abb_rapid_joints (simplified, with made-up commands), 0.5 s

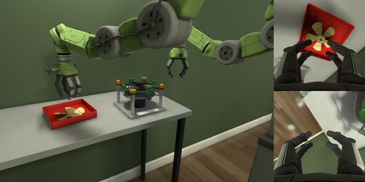R joints 1 -14 66 63 114 155 59, 490 -207 980, 0 0 -100, 60 80 0, 40, tips 18 -28 147, 18 28 146, -18 28 147, -18 -28 147. L joints 17 26 37 37 42 -122 -131, 608 355 933, 1 0 -100, 92 39 1, 40, tips 19 28 147, 18 -28 147, -18 -28 147, -18 28 147. Torso joints 784. Base. Camera -171 519 1205, 78 -54 -32, -56 -83 2
T_ROB_R: MoveAbsJ [1.3,-13.5,66.0,63.1,113.9,154.9,59.4], v10, fine, tool0;
T_ROB_R: g_MoveTo 39.7;
T_ROB_R: Set_thumb [18.3,-28.0,146.7];
T_ROB_R: Set_index [18.4,27.7,146.1];
T_ROB_R: Set_middle [-18.4,27.8,146.6];
T_ROB_R: Set_ring [-18.4,-27.8,146.5];
T_ROB_L: MoveAbsJ [16.7,25.6,36.9,36.6,42.0,-122.1,-131.3], v10, fine, tool0;
T_ROB_L: g_MoveTo 40.4;
T_ROB_L: Set_thumb [18.8,28.2,146.6];
T_ROB_L: Set_index [18.4,-28.1,146.9];
T_ROB_L: Set_middle [-18.4,-27.5,146.6];
T_ROB_L: Set_ring [-18.4,27.5,146.8];
Set_torso [784.2];
Set_base [0.0,0.0,0.0];

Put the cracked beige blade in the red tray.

T_ROB_R: MoveAbsJ [1.3,-13.3,65.8,63.0,114.0,154.8,59.6], v10, fine, tool0;
T_ROB_R: g_MoveTo 39.9;
T_ROB_R: Set_thumb [18.3,-28.0,146.8];
T_ROB_R: Set_index [18.4,27.8,146.1];
T_ROB_R: Set_middle [-18.4,28.2,146.5];
T_ROB_R: Set_ring [-18.4,-28.1,146.5];
T_ROB_L: MoveAbsJ [17.3,7.8,55.8,42.8,50.3,-135.1,-116.4], v200, fine, tool0;
T_ROB_L: g_MoveTo 40.7;
T_ROB_L: Set_thumb [18.8,28.5,146.6];
T_ROB_L: Set_index [18.4,-28.3,146.8];
T_ROB_L: Set_middle [-18.4,-27.8,146.5];
T_ROB_L: Set_ring [-18.4,28.1,146.7];
Set_base [-0.1,0.0,0.0];
